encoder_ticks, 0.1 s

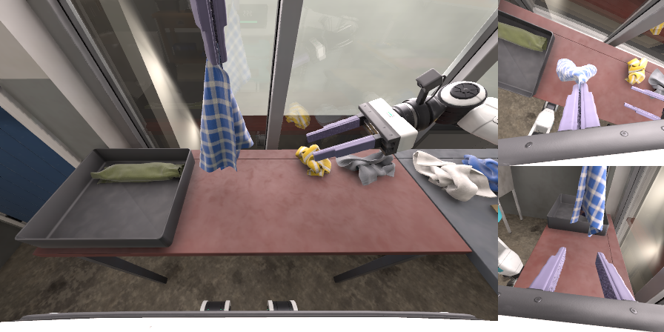R joints 73 68 -72 98 145 -66 -74, 450 -162 1005, 0 91 -42, 100 0 0, 56. L joints 143 15 -103 77 129 -97 91, 437 48 1202, 21 -1 -98, 49 -87 11, 2. Torso joints 309. Base. Head 0 49. Camera 148 0 1276, 66 0 -75, 0 -100 0
2874,2825,1233,3166,3696,1302,1206,56,3671,2214,876,2929,3512,945,3079,2,309,0,0,2048,2047,2603

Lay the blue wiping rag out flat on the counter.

2874,2825,1233,3166,3696,1302,1206,56,3677,2214,866,2932,3519,952,3151,0,309,0,0,2048,2047,2603
